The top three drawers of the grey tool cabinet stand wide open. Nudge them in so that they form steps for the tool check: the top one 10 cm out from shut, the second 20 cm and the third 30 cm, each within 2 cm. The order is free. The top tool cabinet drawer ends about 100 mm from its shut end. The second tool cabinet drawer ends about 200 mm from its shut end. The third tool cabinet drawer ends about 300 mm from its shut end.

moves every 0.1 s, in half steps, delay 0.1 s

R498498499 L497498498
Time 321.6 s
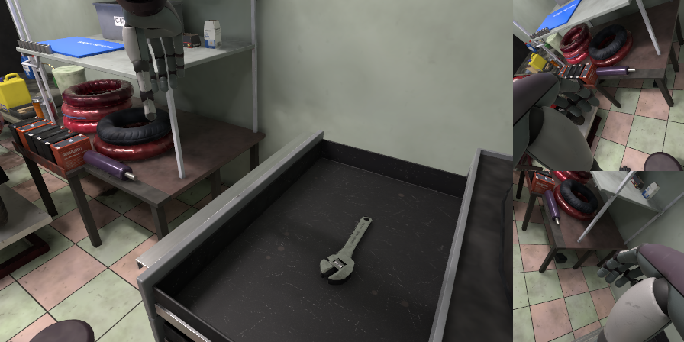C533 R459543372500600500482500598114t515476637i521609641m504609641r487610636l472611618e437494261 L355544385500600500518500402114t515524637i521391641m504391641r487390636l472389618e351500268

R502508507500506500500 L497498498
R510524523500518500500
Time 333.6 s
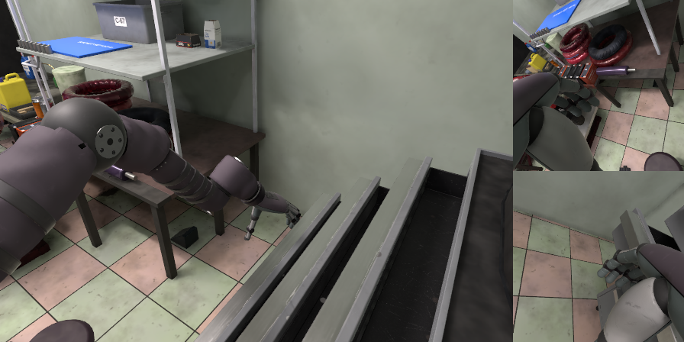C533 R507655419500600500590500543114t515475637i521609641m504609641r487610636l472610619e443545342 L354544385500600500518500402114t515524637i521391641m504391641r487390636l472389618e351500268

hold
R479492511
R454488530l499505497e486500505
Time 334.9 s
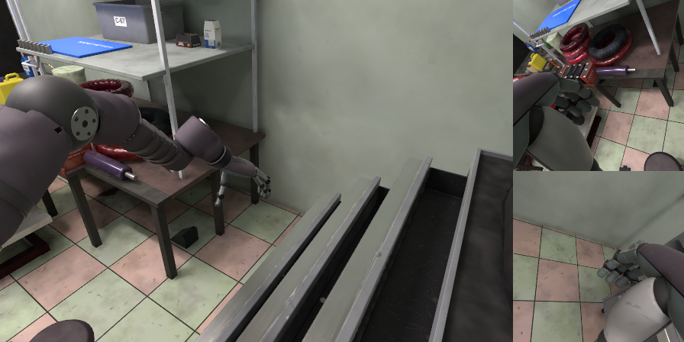C533 R487637434500600500590500543114t515475637i521609641m504609641r487610636l472610619e435538342 L355544385500600500518500402114t515524637i521391641m504391641r487390636l472389618e351500268

hold
hold
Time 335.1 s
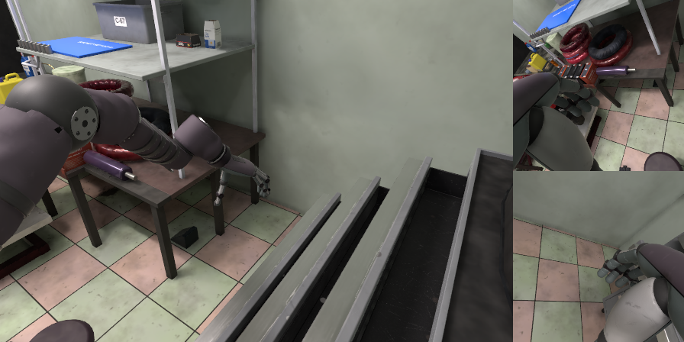C533 R486637434500600500590500543114t515475637i521609641m504609641r487610636l472610619e435538342 L355544385500600500518500402114t515524637i521391641m504391641r487390636l472389618e351500268

hold
hold
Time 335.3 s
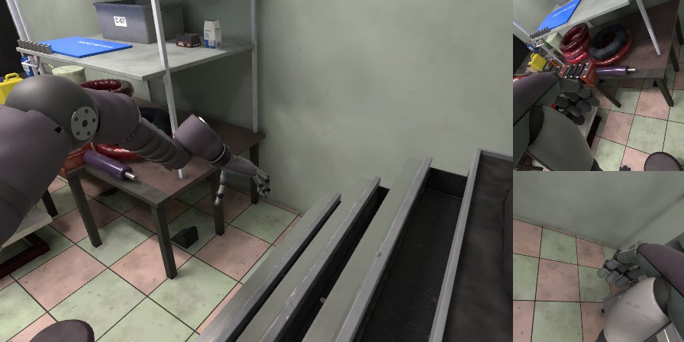C533 R486636434500600500590500543114t515475637i521609641m504609641r487610636l472607620e435538342 L355544385500600500518500402114t515524637i521391641m504391641r487390636l472389618e351500268

hold
hold
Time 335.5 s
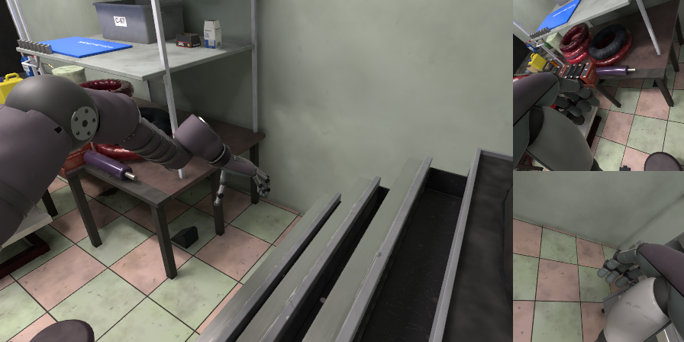C533 R486636434500600500590500543114t515475637i521609641m504609641r487610636l472607620e435538342 L355544385500600500518500402114t515524637i521391641m504391641r487390636l472389618e351500268

R497496498
hold
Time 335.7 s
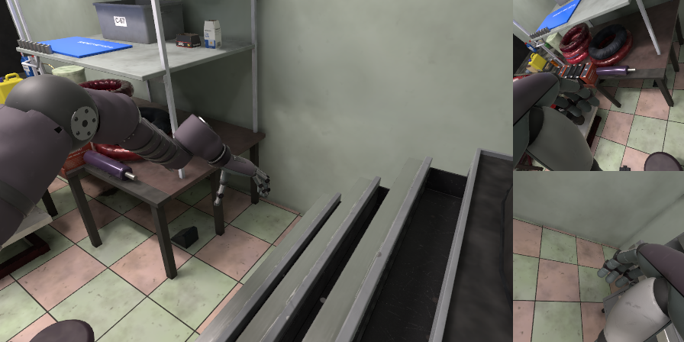C533 R486636434500600500590500543114t515475637i521609641m504609641r487610636l472607620e435538342 L355544385500600500518500402114t515524637i521391641m504391641r487390636l472389618e351500268

hold
hold
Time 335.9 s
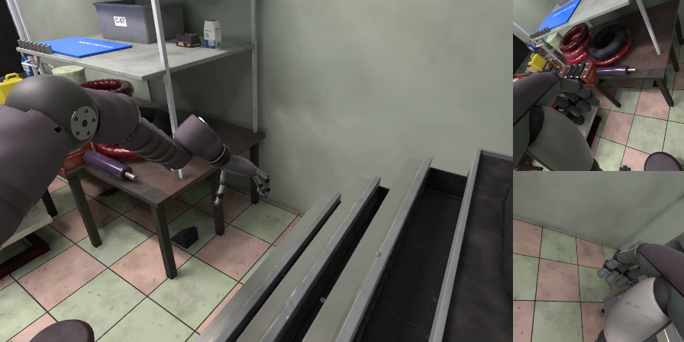C533 R486636434500600500590500543114t515475637i521609641m504609641r487610636l472607620e435538342 L355544385500600500518500402114t515524637i521391641m504391641r487390636l472389618e351500268

done
